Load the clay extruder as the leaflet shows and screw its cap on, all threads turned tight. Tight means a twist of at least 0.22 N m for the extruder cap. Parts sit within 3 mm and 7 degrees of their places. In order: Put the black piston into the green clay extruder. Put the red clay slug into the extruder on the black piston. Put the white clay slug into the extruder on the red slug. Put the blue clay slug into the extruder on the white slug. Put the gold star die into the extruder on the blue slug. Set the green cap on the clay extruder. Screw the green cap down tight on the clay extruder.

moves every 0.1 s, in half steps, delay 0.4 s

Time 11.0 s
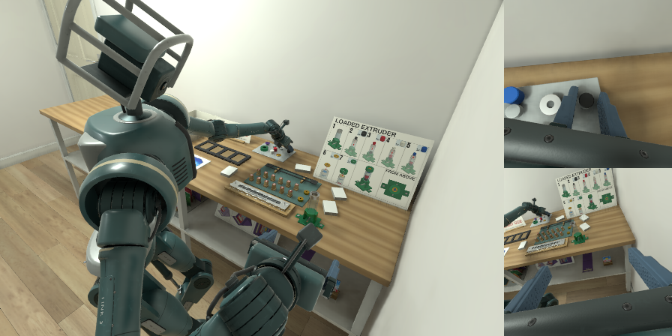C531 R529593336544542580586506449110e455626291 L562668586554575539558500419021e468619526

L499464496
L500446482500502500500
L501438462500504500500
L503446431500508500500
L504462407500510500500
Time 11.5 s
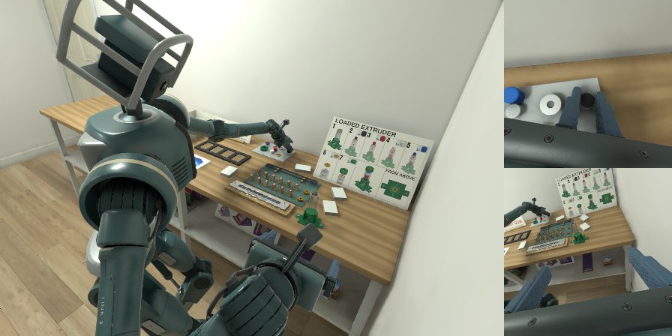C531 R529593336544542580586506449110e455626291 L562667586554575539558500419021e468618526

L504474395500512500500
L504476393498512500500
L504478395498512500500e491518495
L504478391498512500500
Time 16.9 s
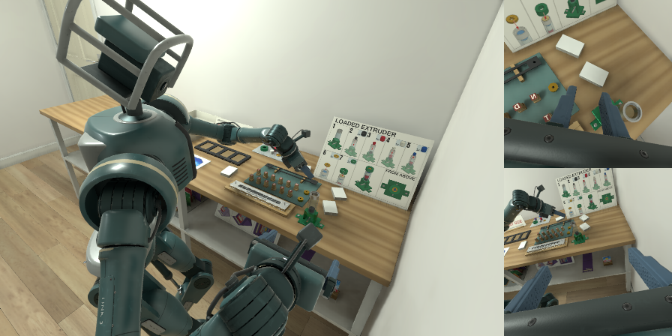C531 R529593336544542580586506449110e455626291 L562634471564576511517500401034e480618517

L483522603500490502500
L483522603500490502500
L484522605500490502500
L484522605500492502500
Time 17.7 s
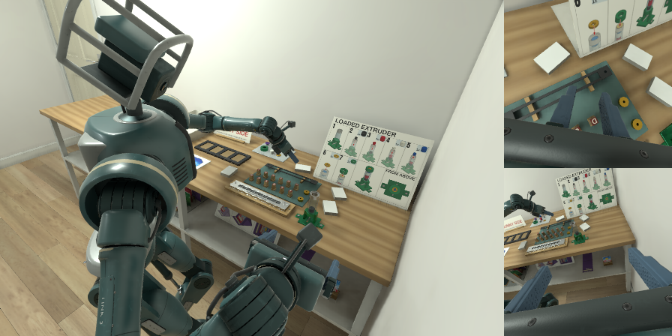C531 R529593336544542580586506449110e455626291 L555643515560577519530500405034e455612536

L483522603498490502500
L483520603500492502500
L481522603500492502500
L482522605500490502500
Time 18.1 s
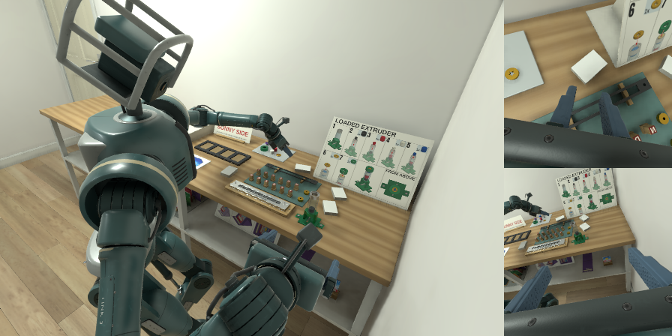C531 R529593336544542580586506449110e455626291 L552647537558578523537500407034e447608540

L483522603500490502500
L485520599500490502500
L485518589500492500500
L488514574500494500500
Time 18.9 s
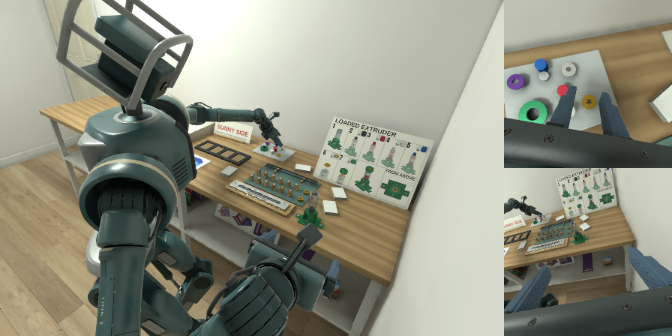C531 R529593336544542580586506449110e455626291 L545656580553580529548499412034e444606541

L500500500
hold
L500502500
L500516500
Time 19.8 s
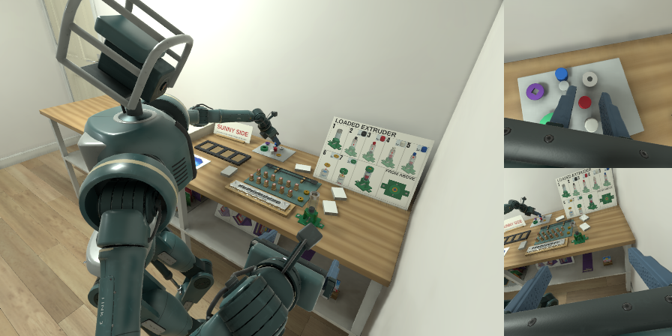C531 R529593336544542580586506449110e455626291 L543660588552580531551501414034e447608540

L500512500
hold
hold
L500498500500500500484
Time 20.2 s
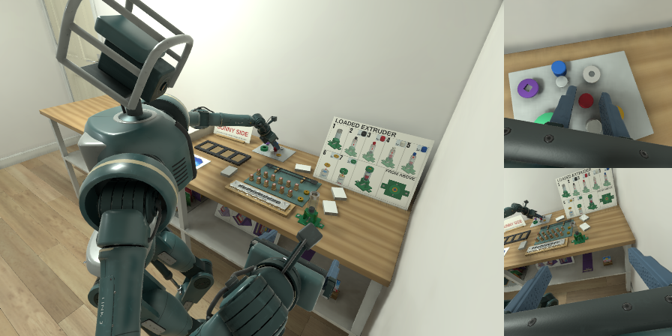C531 R529593336544542580586506449110e455626291 L543666588552580531551501414034e448610539

hold
hold
hold
hold
hold
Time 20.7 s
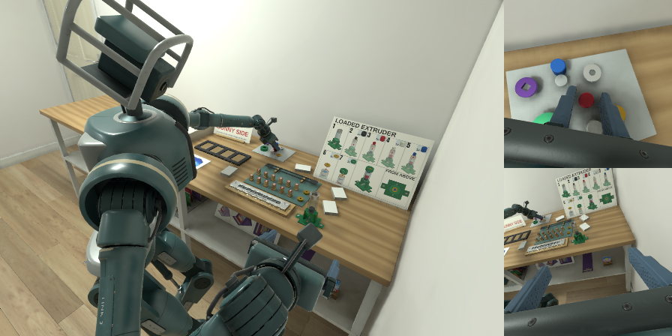C531 R529593336544542580586506449110e455626291 L543667588552580531551501414031e448611539

L500484500
L501464496
L503444479500502500500
L508436457498504500500
L513446428498506500500
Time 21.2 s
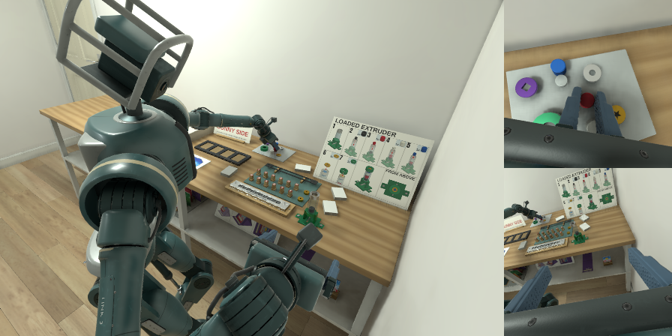C531 R529593336544542580586506449110e455626291 L543667588552580531551500414020e448611539

L516464405500508500500
L516476391500510500500
L518476391500510498500e496494503
L518478391498510500500e506498499
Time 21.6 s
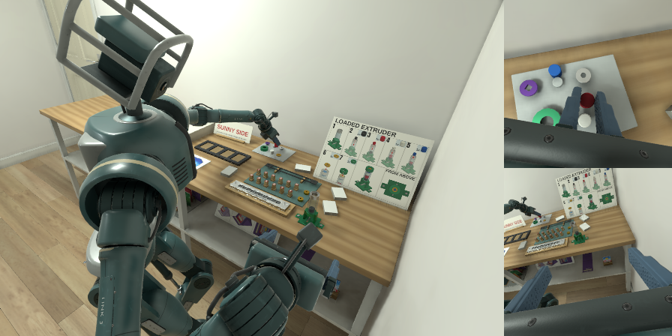C531 R529593336544542580586506449110e455626291 L544657584552580530549500413020e446607541

L518478391498510500500e516504496
L520476390500510500500e521510493
L520478390500510500500
L518476393500510500500
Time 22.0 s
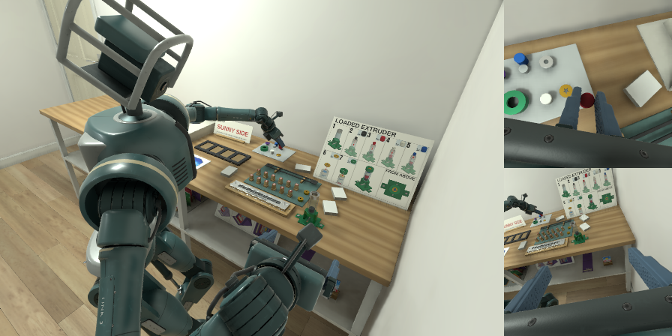C531 R529593336544542580586506449110e455626291 L548650562554580527544500410020e443605542

L518476393500510500500
L518476393498510500500
L518476391498510500500
L518476391500510500500
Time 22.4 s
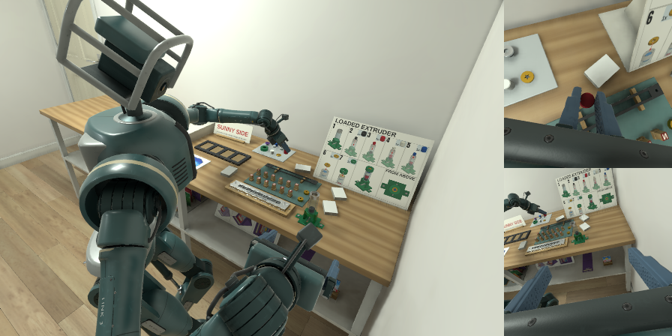C531 R529593336544542580586506449110e455626290 L552645539556580523537500407020e448607540

L518476389500510500500
L518476391500510500500
L518478395500510500500
L518478391500510500500
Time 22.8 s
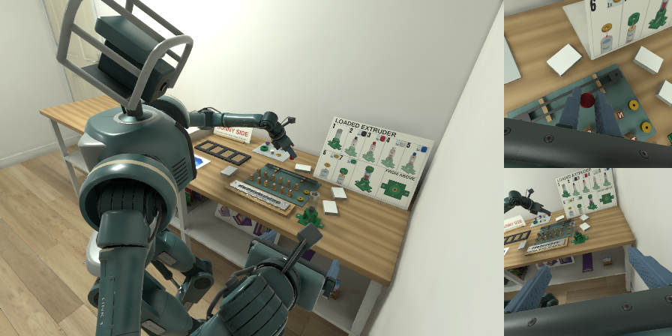C531 R529593336544542580586506449110e455626290 L556640513557580518530500405020e460612534

L518476389500510498500
L518478389500510498500
L516484395500510500500
L515494399498510500500
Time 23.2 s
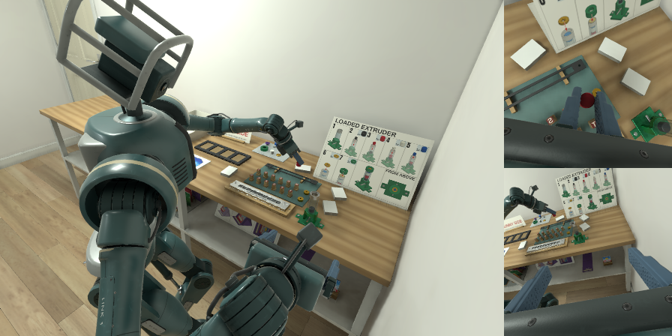C531 R529593336544542580586506449110e455626290 L560635490558580514523500403020e473614525

L515502411498508500500
L513510418500508500500
L511514428500508500500
L507514445
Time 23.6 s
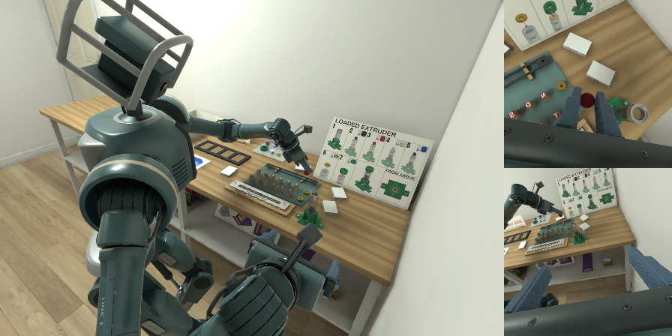C531 R529593336544542580586506449110e455626290 L563631470560580510517500401020e483615515

L506510467
L504504485500502498500
hold
L498500500
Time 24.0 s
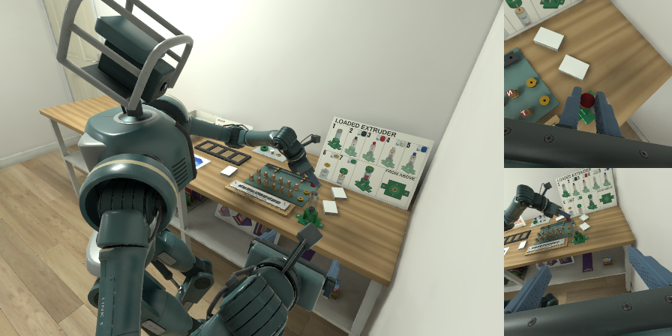C531 R529593336544542580586506449110e455626290 L566633452560580507511500401020e491616504

hold
hold
hold
L500508500
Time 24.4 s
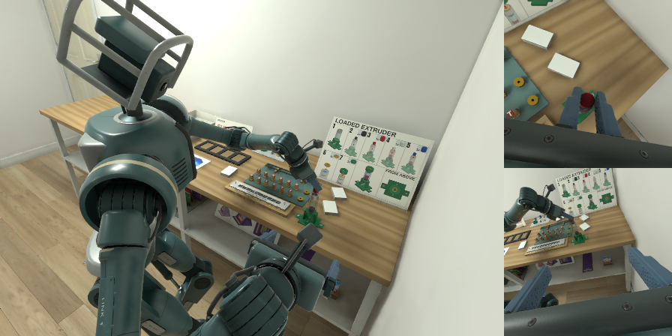C531 R529593336544542580586506449110e455626290 L567634448560580506509500400020e492616501

L500516500
L500518500
L500516500
L500514500
L500512500
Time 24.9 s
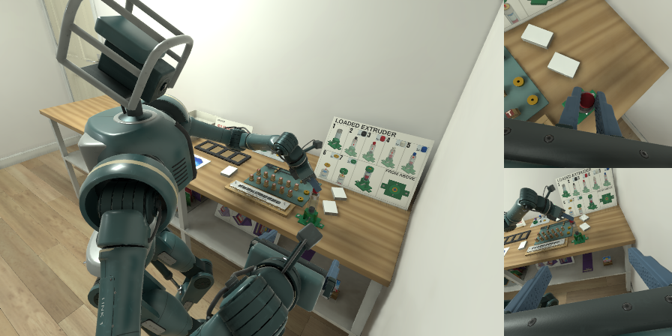C531 R529593336544542580586506449110e455626290 L566635448560580505509500400020e492617501

hold
L500502500500500502513
hold
hold
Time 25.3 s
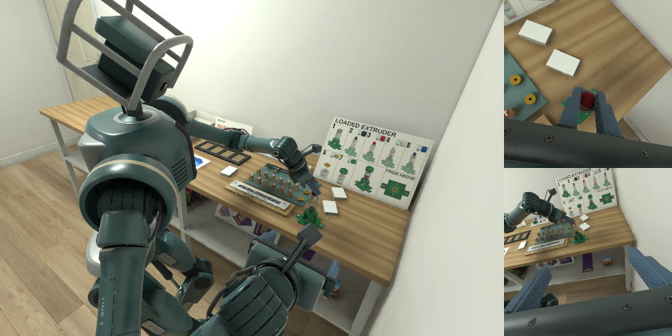C531 R529593336544542580586506449110e455626290 L566638448560580506509500400020e491618501

hold
hold
hold
L498484502
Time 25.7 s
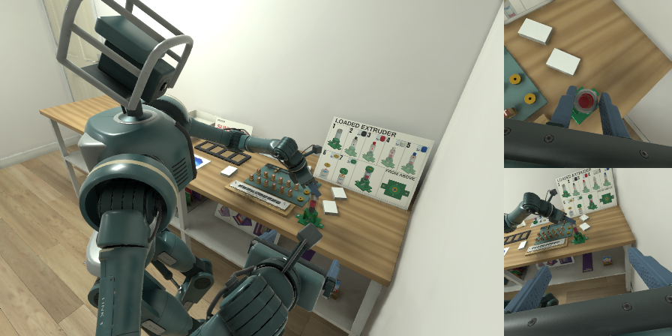C531 R529593336544542580586506449110e455626290 L566639448560580506509500400033e491618501

L497470510
L493468539500496500500
L487478570500492500500
L482494593500490500500
L477506604500490500500
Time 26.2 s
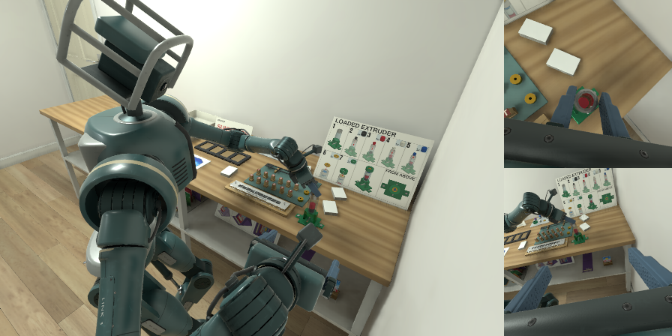C531 R529593336544542580586506449110e455626290 L566637448560580506509500400033e491617502

L478516606500490500500
L478522606500490500500
L480524606500490502500
L480522606500490502500
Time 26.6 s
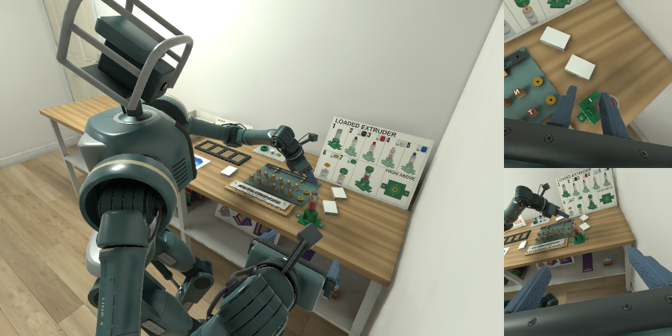C531 R529593336544542580586506449110e455626290 L563633463559580509515500401033e484616514

L480524606500490500500
L478524606500490500500
L478524606500490500500
L478522606500490500500
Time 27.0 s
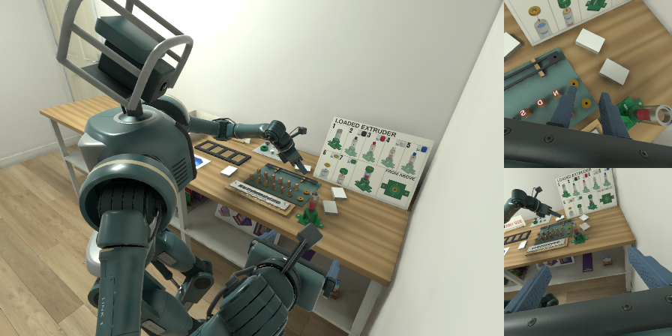C531 R529593336544542580586506449110e455626290 L559637483559580513521500402033e474616524

L478524606500490502500
L478524606500490502500
L478524606500488500500
L477524604500490500500e456472520
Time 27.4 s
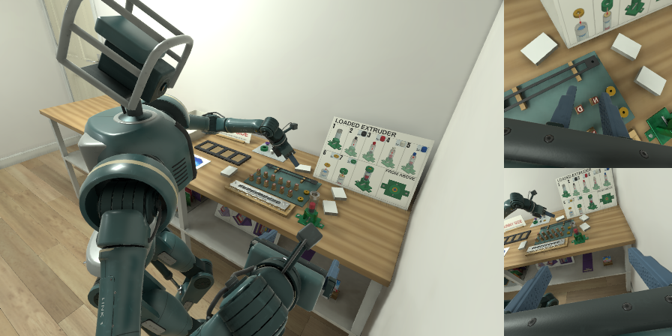C531 R529593336544542580586506449110e455626290 L554642506558580517528500404033e460613534

L478522606500490500500e460470517
L478522608500490500500
L477524604500490500500
L478524606500490502500
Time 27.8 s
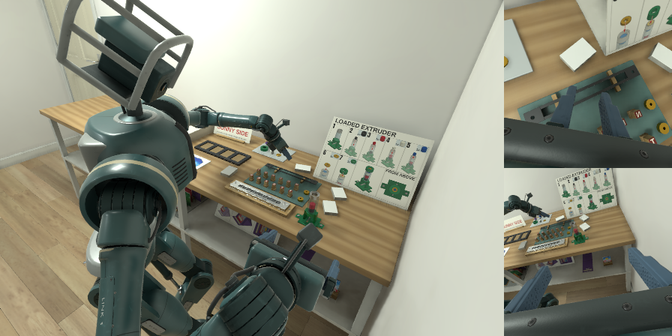C531 R529593336544542580586506449110e455626290 L549647528556580521535500407033e448609540

L478522606500490502500
L479522602502490500500
L480522593502490500500
L482518577500492500500
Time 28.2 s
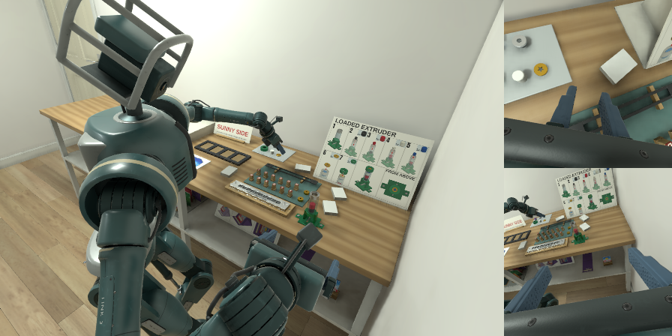C531 R529593336544542580586506449110e455626291 L545651551554580525542499409033e440603543

L487512554500494500500
L492506533
L498502516
L501500504
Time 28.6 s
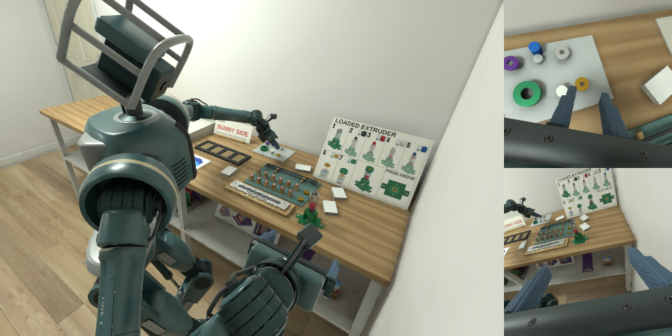C531 R529593336544542580586506449110e455626291 L540656572552580529548500413033e439602543

hold
hold
L500514500
L500528500
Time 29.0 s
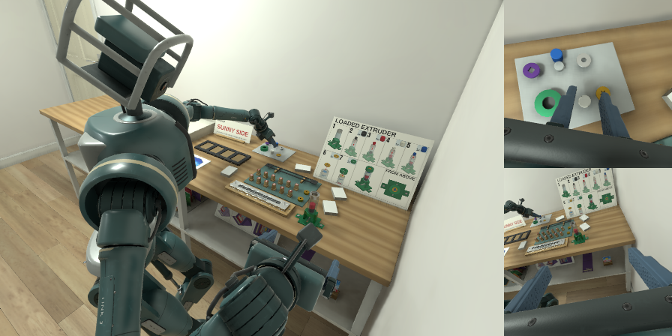C531 R529593336544542580586506449110e455626291 L538658581551580530551500414033e439603543

L500534498
L500530498
L500524500
L500520500
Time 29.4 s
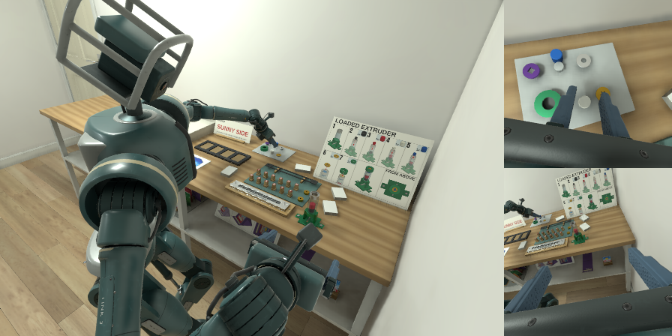C531 R529593336544542580586506449110e455626291 L538659581551580530551500414033e439603543

L500512500
hold
hold
L500500500500500500484
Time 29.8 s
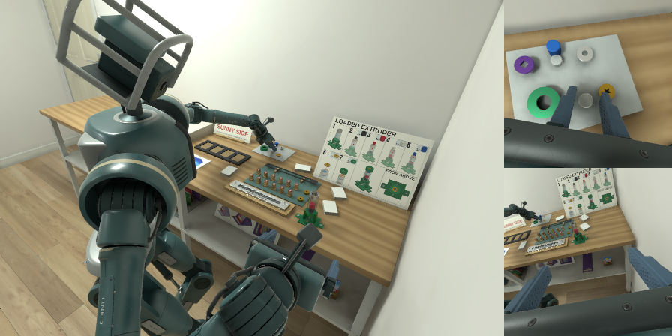C531 R529593336544542580586506449110e455626291 L538665580551580530551500414033e440606542

hold
hold
hold
hold
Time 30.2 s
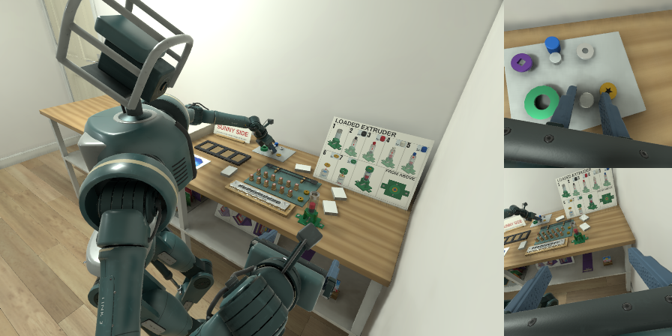C531 R529593336544542580586506449110e455626291 L538666580551580530551500414033e440607542

hold
L500484500
L499466496
L504444483
L509438462500502500500
L516446435500506500500
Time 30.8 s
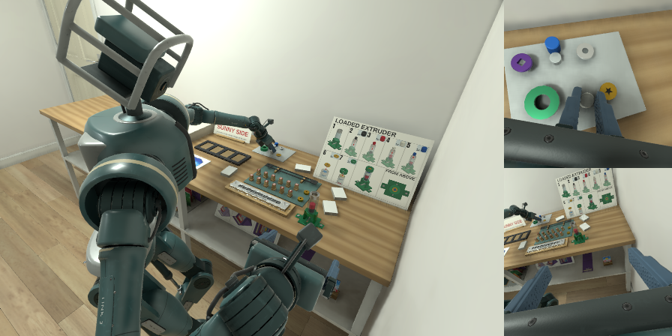C531 R529593336544542580586506449110e455626291 L538667580551580530551500414020e440607542

L518464411500510500500
L521472400500510500500
L522474394500510500500
L524476394498510500500
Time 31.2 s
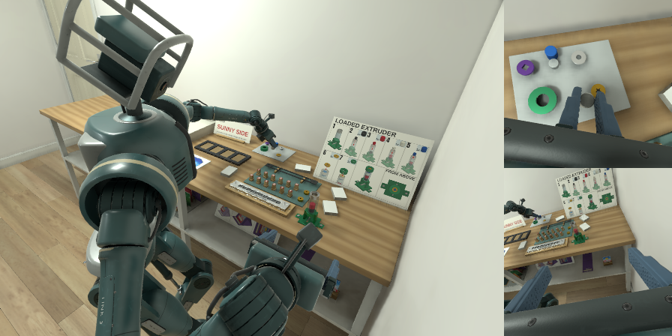C531 R529593336544542580586506449110e455626291 L539656577552580530550500414020e439603543

L523478396498510500500
L523478398500510500500e531512492
L523476396500510500500
L523476396500510500500
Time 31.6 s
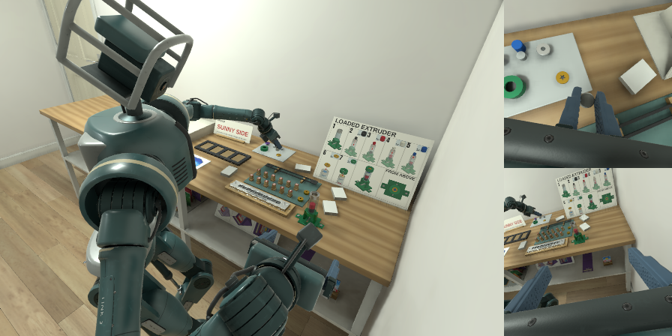C531 R529593336544542580586506449110e455626291 L543650556553580527544500410020e439602543

L521478396500510500500
L523476398500510500500
L523476396500510500500
L522476394500510500500
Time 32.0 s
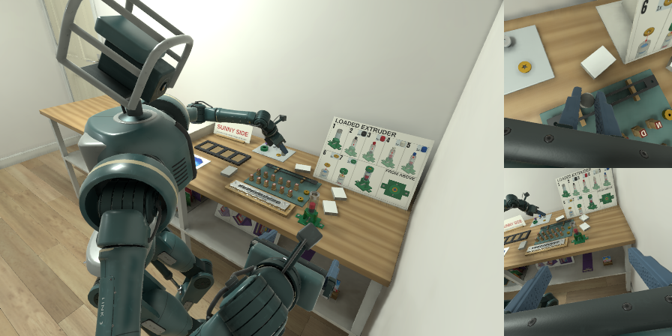C531 R529593336544542580586506449110e455626290 L548645534555580523538500407020e446605541

L521476396498510500500
L523476396498510500500
L522476394500510500500
L521478396500510500500
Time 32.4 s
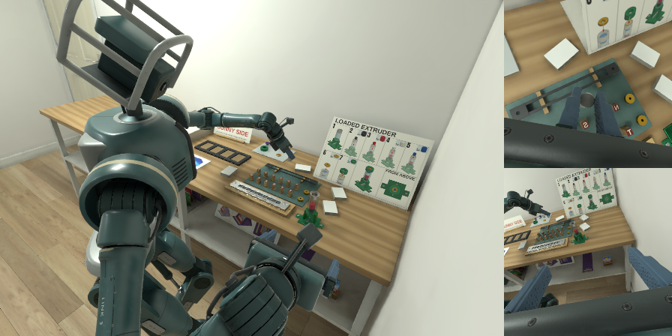C531 R529593336544542580586506449110e455626290 L553640512556580519531500405020e457610536

L521478398500510500500
L521480396500510500500
L521484398500510498500
L520494407500510498500
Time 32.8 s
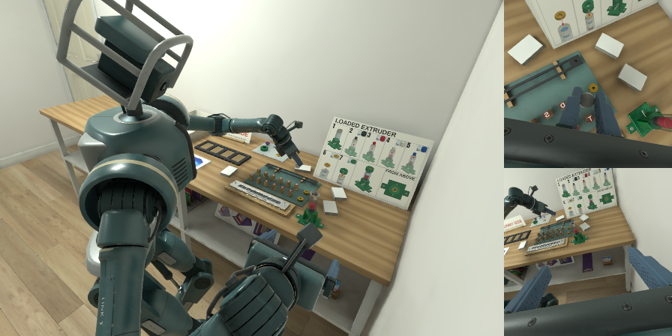C531 R529593336544542580586506449110e455626290 L558635490557581514524500403020e471614527

L517504415500508500500
L516510425500508500500
L513514432500508500500
L510512450
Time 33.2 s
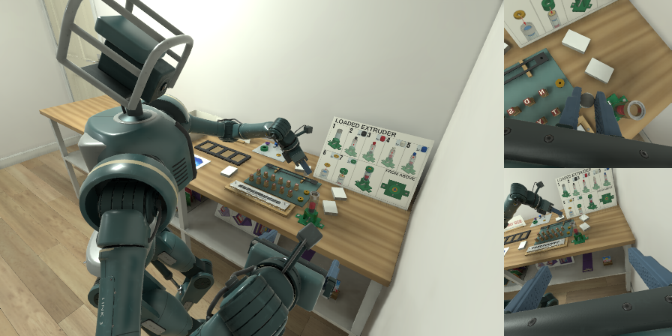C531 R529593336544542580586506449110e455626290 L563631466559580509516500401020e486615512

L506510469
L502506486498502500500
L501502496
hold
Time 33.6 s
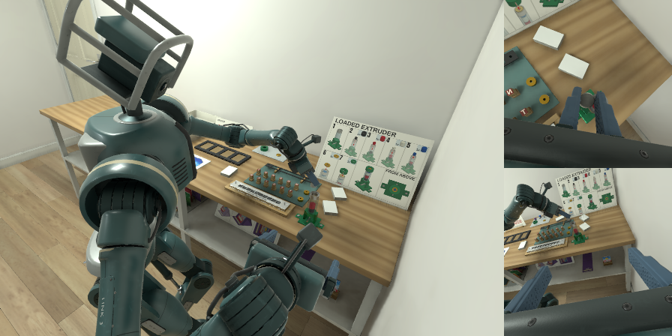C531 R529593336544542580586506449110e455626290 L566633452559581507511500401020e491615504

hold
L498508500
L498514498
L498518500
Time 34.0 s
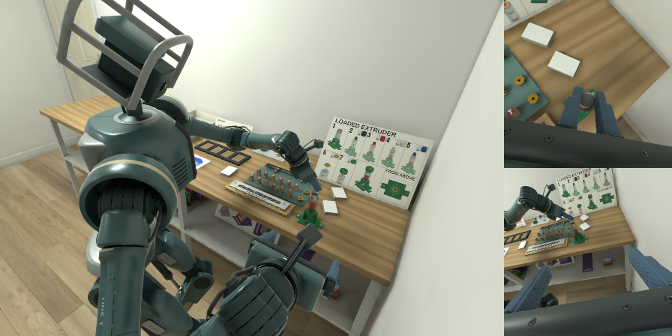C531 R529593336544542580586506449110e455626290 L567634448559581506510500400020e493616501

L500516500
L500514500
L500512500
L500508500
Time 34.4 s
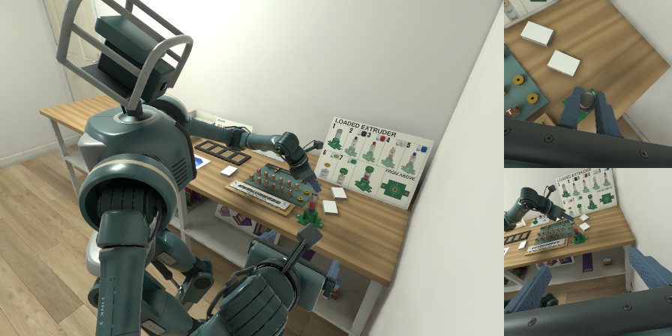C531 R529593336544542580586506449110e455626290 L566635447559581505510500400020e492616501

L500504500500500500513
hold
hold
hold
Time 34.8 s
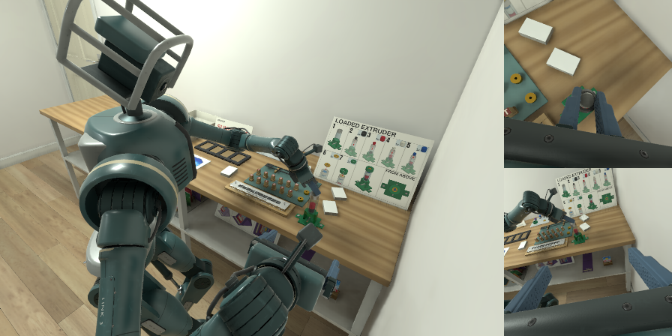C531 R529593336544542580586506449110e455626290 L566639448559581505510500400020e491618501

hold
hold
L500484502
L499468510
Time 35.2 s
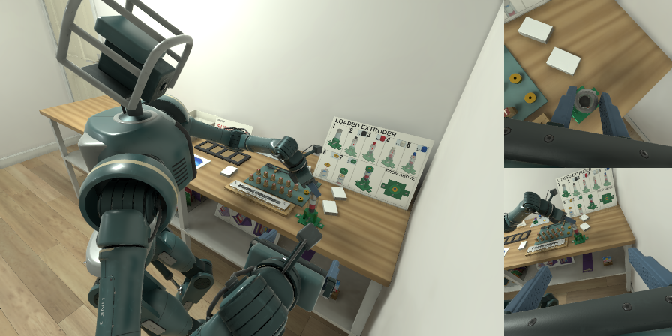C531 R529593336544542580586506449110e455626290 L566639448559581506510500400033e491618501

L495466539502494498500
L491478570502490498500
L488492592500488498500
L488504605500486500500
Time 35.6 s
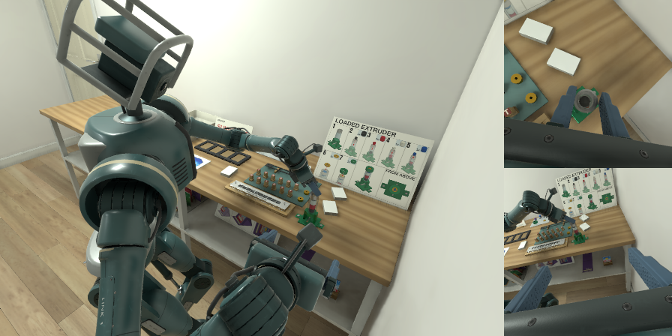C531 R529593336544542580586506449110e455626290 L566637448559581505510500400033e492617501

L488514607502486500500
L488518607502486498500
L486520609500486498500
L486520607500486498500
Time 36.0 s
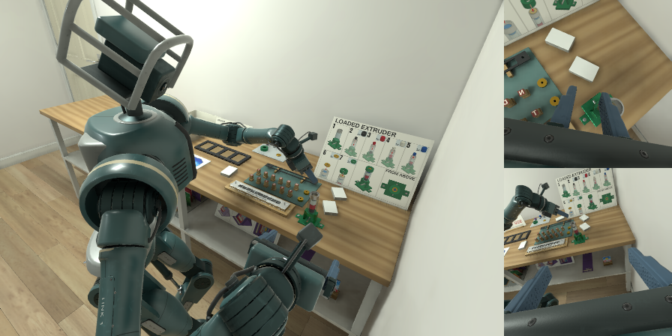C531 R529593336544542580586506449110e455626290 L564633466559580511518500402033e485615513

L486520607502486500500
L486520607502486500500
L488520608502486498500
L488520607502486498500
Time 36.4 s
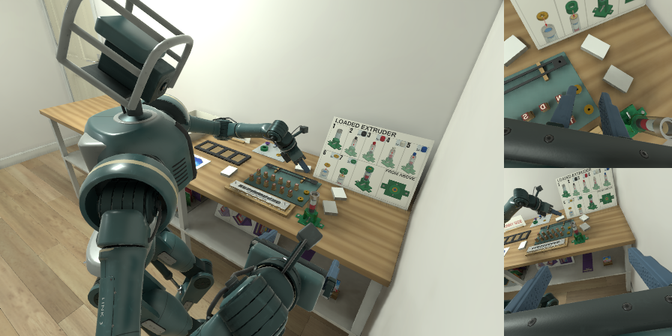C531 R529593336544542580586506449110e455626290 L561636486559579517527500404033e476615522

L486520607500486498500
L486520607500486498500
L486520607502486498500
L486518607502486500500
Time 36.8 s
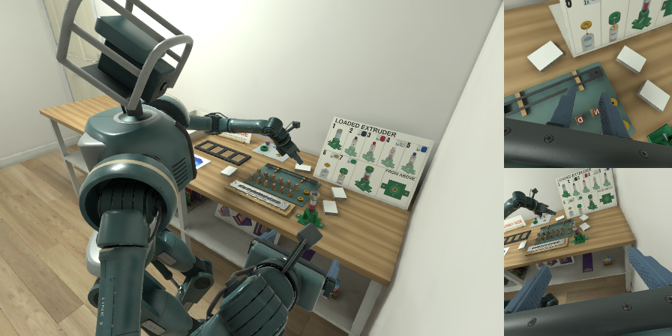C531 R529593336544542580586506449110e455626290 L558641509558578523536501407033e464614531

L484520607502486500500
L486518607502488498500
L486520607502488498500
L486518607502486498500
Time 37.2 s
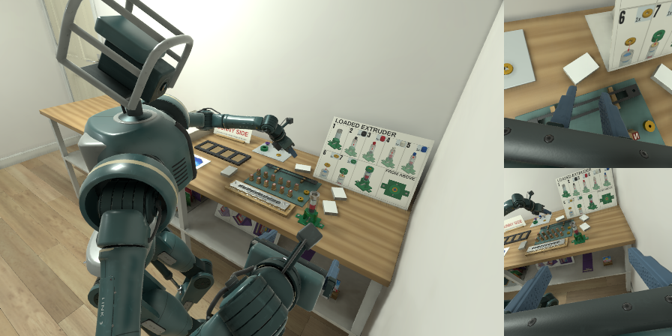C531 R529593336544542580586506449110e455626290 L555645532556577530546501411033e454611537

L484520607502486498500e489486508
L486520607500486498500
L486518607502486498500
L486518605502486498500
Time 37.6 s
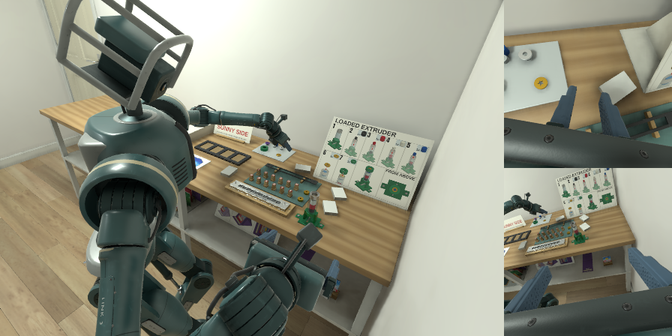C531 R529593336544542580586506449110e455626290 L552649554554576535554501416033e448608540

L486518605502486498500
L487518603502486500500
L488516594502488500500
L490512578502490498500
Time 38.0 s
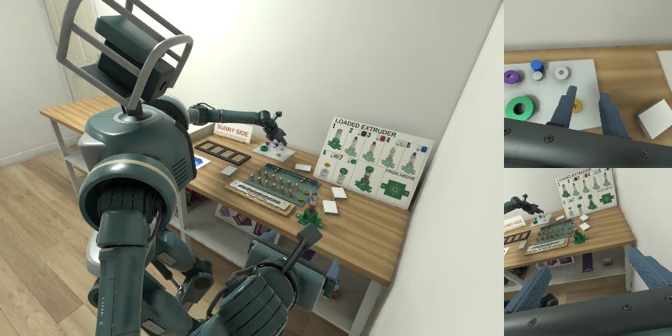C531 R529593336544542580586506449110e455626291 L549653577551575541562500422033e447607540

L493508555502492498500
L496504533
L500502514500498500500
hold
